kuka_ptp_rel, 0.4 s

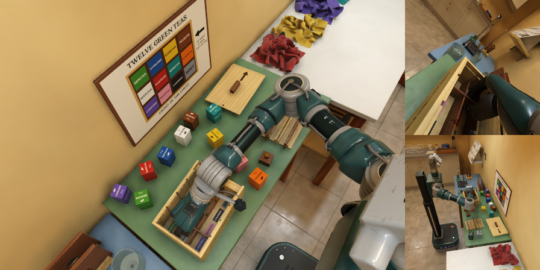R joints 77 35 -93 116 70 -43 -8, 434 86 44, 19 7 -98, 2 100 8, 12, tips 16 33 125, 24 60 126, 7 60 125, -10 41 62, -22 40 56. Torso joints 625. Base. Camera 220 189 887, 36 -39 -85, -82 -57 -9

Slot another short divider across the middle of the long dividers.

PTP_REL {A1 3.31, A2 0.41, A3 1.96, A4 1.67, A5 3.68, A6 -2.49, A7 0.64}
GRIP(12.6)
SET_thumb({thumb_x -1.1, thumb_y -0.2, thumb_z 0.0})
SET_ring({ring_x 0.0, ring_y -0.1, ring_z 2.2})
SET_little({little_x -0.2, little_y -0.1, little_z 1.5})
